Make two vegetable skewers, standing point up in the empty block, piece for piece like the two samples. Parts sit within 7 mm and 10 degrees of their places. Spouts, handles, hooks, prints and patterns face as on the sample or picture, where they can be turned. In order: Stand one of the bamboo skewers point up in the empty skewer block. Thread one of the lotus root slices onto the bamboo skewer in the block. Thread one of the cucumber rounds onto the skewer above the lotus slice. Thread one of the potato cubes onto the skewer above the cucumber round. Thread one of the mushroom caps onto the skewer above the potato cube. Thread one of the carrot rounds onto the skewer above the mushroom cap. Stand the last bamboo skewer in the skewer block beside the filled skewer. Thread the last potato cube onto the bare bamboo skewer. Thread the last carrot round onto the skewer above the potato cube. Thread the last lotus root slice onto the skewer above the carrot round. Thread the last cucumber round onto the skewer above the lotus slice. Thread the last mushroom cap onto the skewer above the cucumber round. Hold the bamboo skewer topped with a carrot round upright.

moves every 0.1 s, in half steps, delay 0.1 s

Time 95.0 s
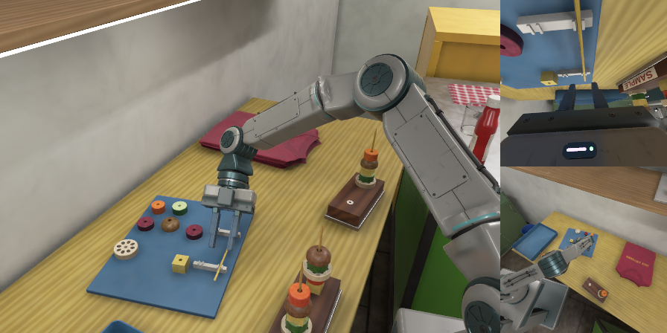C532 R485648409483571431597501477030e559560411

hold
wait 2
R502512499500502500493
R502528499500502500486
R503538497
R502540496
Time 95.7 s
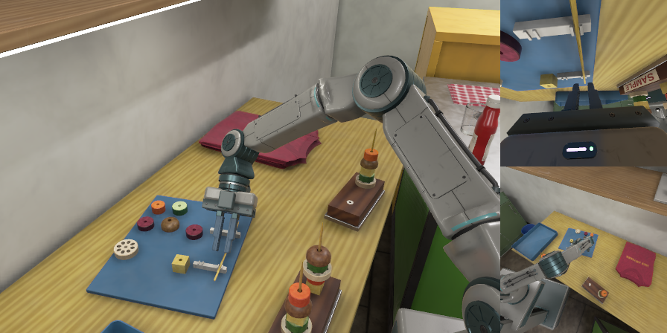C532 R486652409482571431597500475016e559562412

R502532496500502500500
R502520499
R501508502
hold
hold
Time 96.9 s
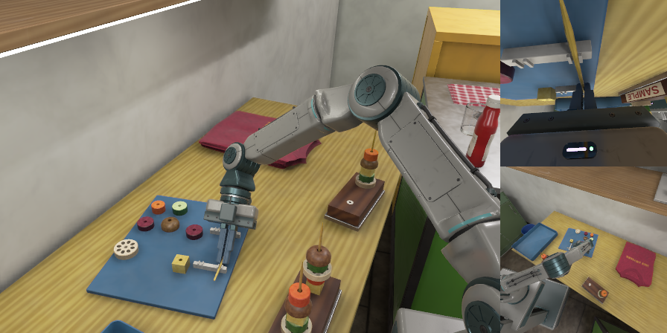C532 R486658409482571432597500475003e559565413

R502468499
R508446504502510499500
R515430508500518500500
R524428513500528500500
R531438515499534498500
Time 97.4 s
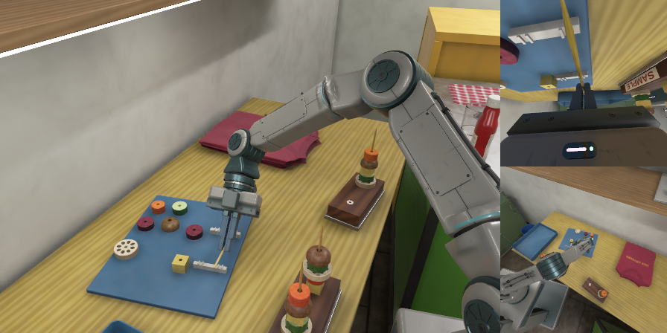C532 R488647410477571433595500468003e563557411

R531446515500534500500
R527452514500530500500
R520464512500522500500
R512478508497518497500
R504490505483532480500
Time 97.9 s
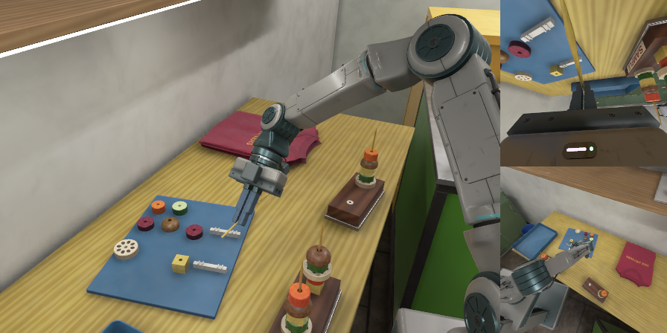C532 R496633414459571443581500441003e578541403

R500498500468552459500
R500500500459566445500
R500500500457572440500
R500500500456576438500
R499500498454576437500
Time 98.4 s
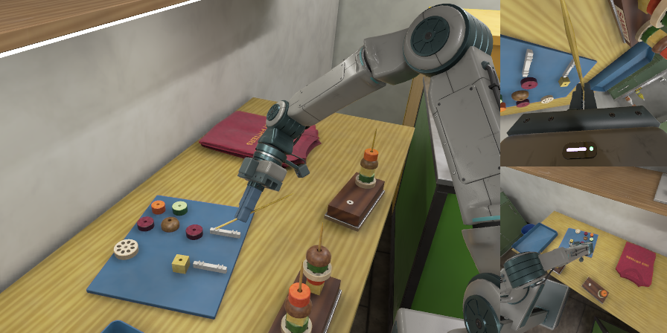C532 R496632414458571443528451418003e570537398

R500500500454576437500
R500500500454576437500
R500500500453576438500
R500500500453576438500
R500502500454576437500
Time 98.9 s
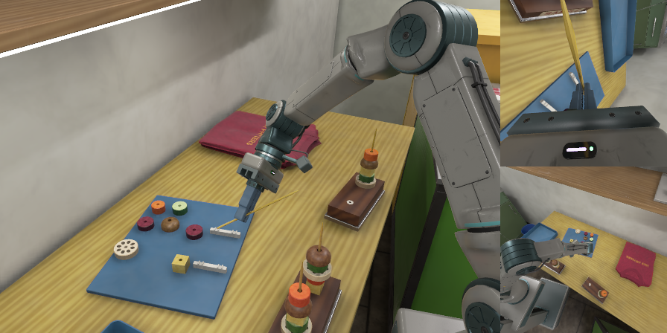C532 R496632414458571443448430452003e563535394

R500502500454576437500
R500500500456576438500
R500500500456576438500
R502500499457572442500
R502500499464562452500
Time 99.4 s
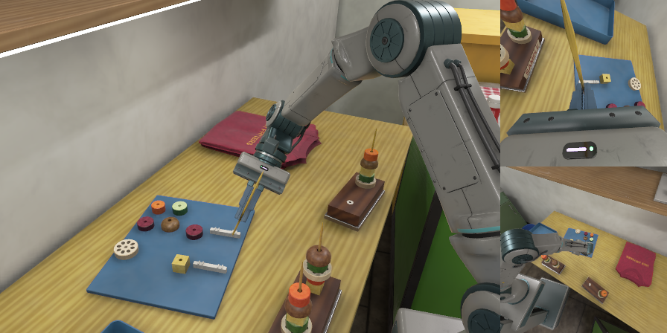C532 R496632414458571443410471532003e555533390

R505500503478540471500
R514500507491522489500
R527500514499520498500
R537500519500528500500
R545502522500532500500
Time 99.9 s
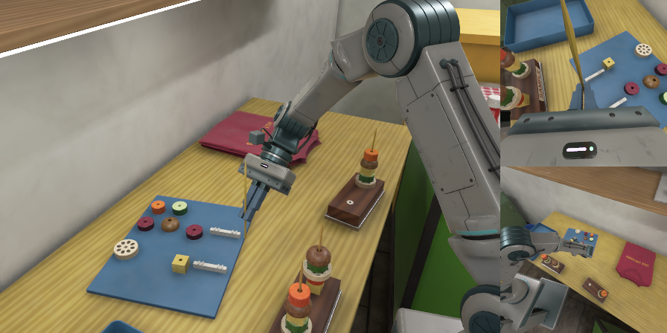C532 R499632415453571447425500566003e555532388

R548502525502534499500
R548502525502536499500
R549502524500536500500
R550502526500536500500
R550502526500536500500
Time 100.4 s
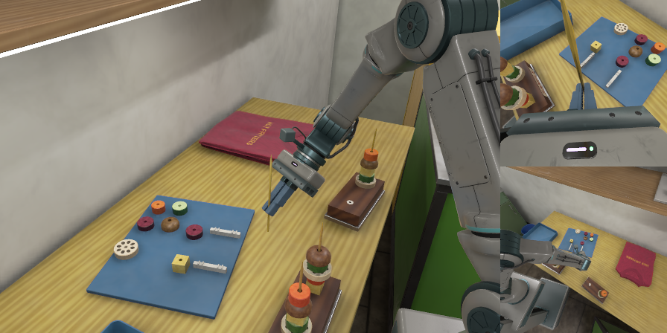C532 R513633422437571467453500588003e565525384

R550502526500536500500
R552502527500536500500
R550502526500534500500
R550500526500534500500e531488490
R552502527499536498500
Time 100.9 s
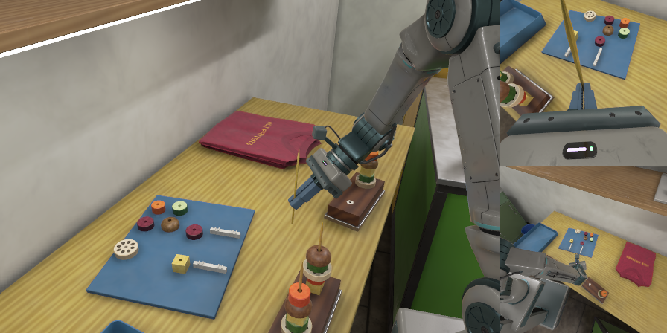C532 R526633429430570487482500598003e571523382

R553502526499536498500
R553502526502536499500
R553502526502536499500
R553502526500536500500
R554502527500536500500
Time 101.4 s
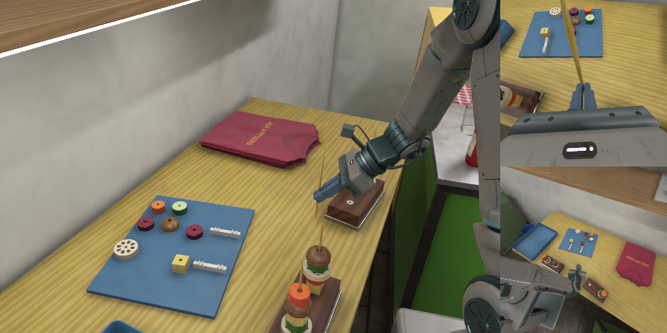C532 R540633436430571512516500599003e578520379

R556502526500536500500
R555502524500536500500
R551502523500534500500
R548500522502530499500
R534500516500522500500
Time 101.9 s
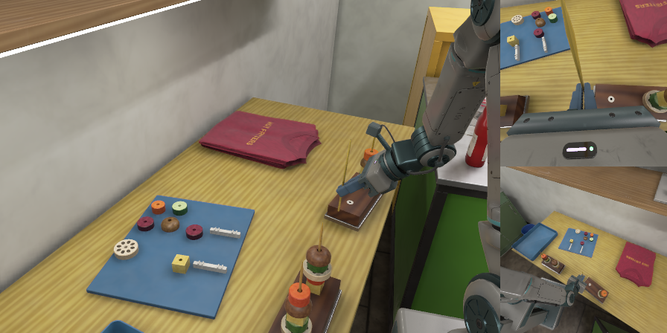C532 R557634443439570536551500586003e582518376

R521502509499514498500
R510502505
hold
hold
hold
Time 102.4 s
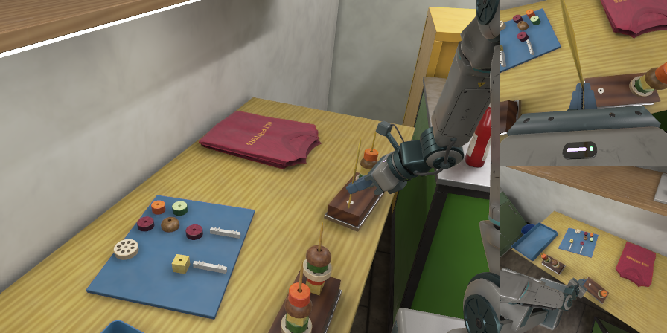C532 R561634445443571541558500582003e583518376

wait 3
R503500510
R507502520
R514506535
R517506545
R515504540
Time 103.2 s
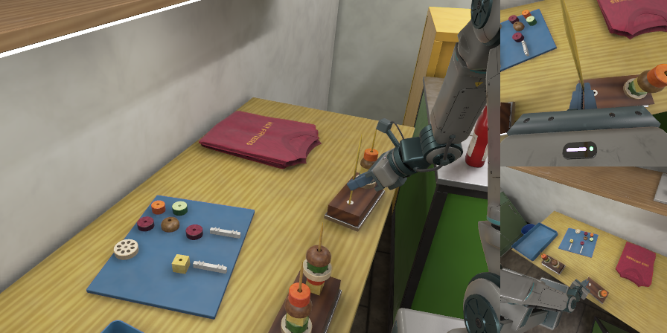C532 R563635451442571541558500582003e583520379

R511502525
R505502512
hold
hold
hold
hold
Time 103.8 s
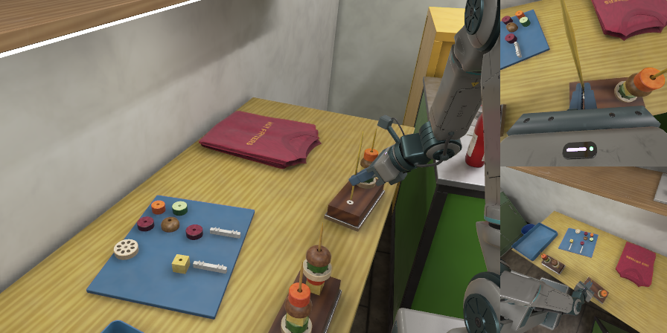C532 R565636456443571541558500582003e583522383

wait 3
R500504500
R498506501
hold
R499504498
R499504498
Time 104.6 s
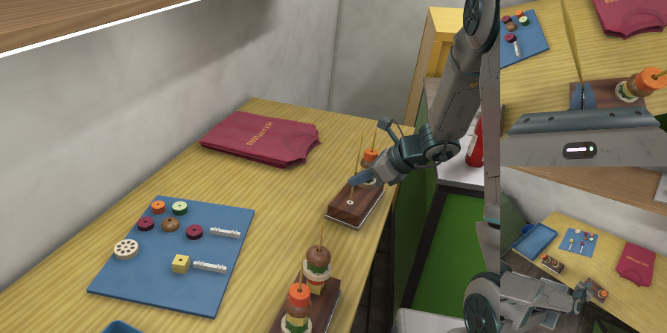C532 R564637456443571541558500582003e583523384

R498504501
R498504501
R500506500
R500508500
hold
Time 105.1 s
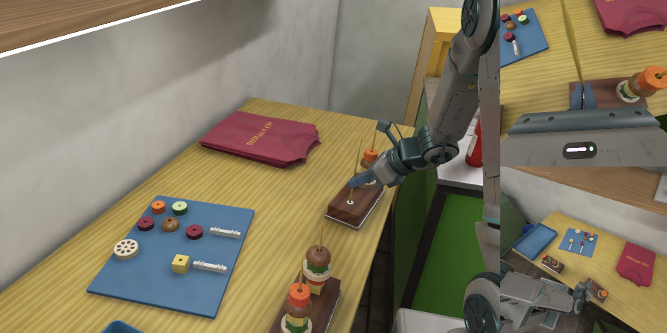C532 R564638456443571541558500582003e583524385

hold
R500500500501500502500
hold
hold
R500510500
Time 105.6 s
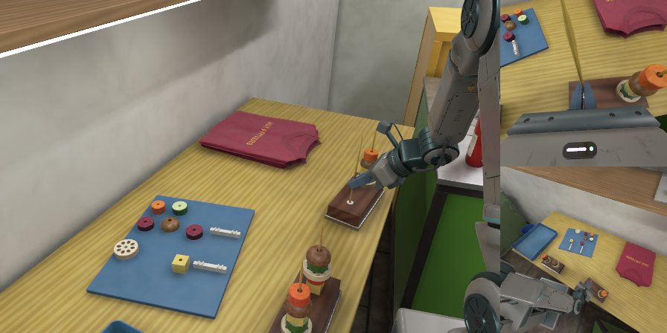C532 R564638456442571541558500582003e583524385

R500520500
R502528499
R502526499
R502520499
R500512500
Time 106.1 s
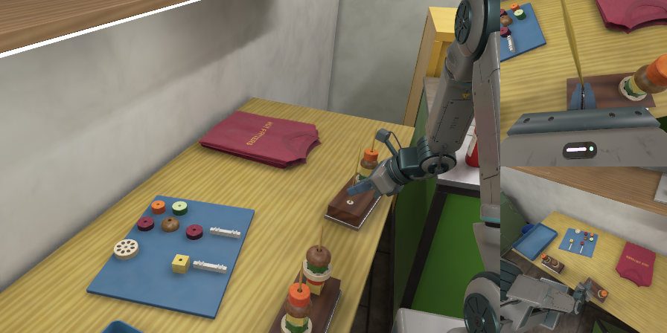C532 R564645456442570541558500582003e584527390

hold
hold
hold
R500500500500500500533
hold
hold
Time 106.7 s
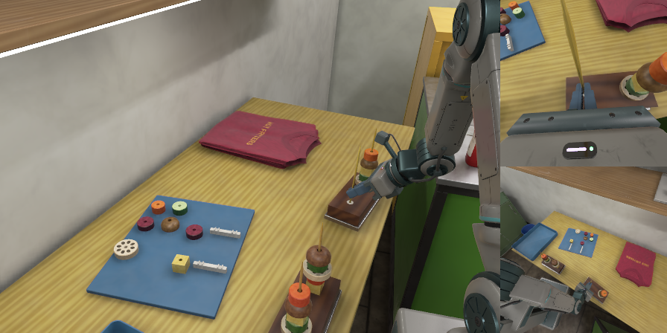C532 R564645456442570541558500582018e584528390

hold
hold
hold
hold
R512494492
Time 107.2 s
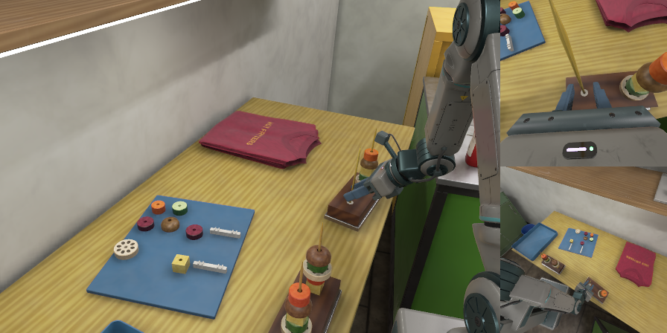C532 R564645456442570541558500582036e584528390

R519486482
R513476463500498500500
R497472447500492500500
R460476440500488500500
R424484441500484500500
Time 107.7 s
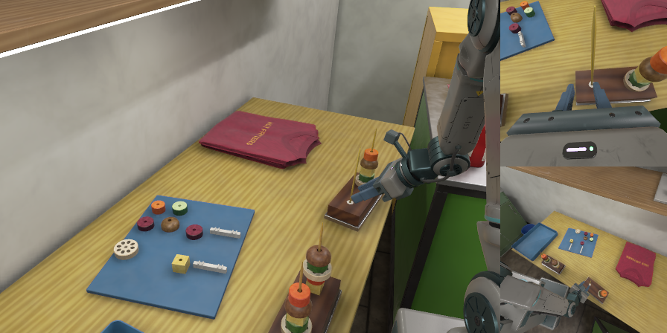C532 R564640445440570538554500584036e584522382

R406490441499482498500
R404492442499484498500
R404492445500484500500e477486472
R404494448500484500500
R403498451498486501500
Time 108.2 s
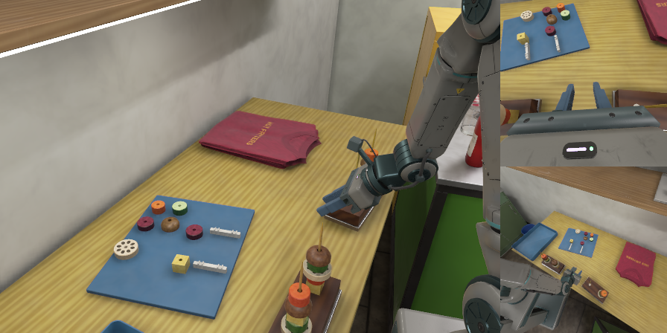C532 R540637431436571529541500591036e578518375

R400500453500488500500
R400502456500490500500
R401504460500490500500
R399508465500490500500
R396510467500492500500
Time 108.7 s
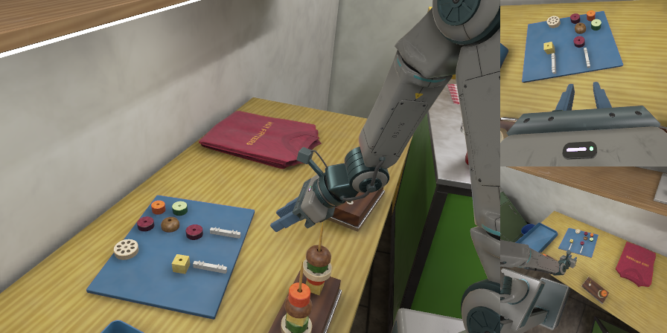C532 R510638419433571522531500595036e566517372

R398512469500494500500
R399514470500496500500
R397516471501496502500
R397516474501496502500
R403516475500496500500e450524506
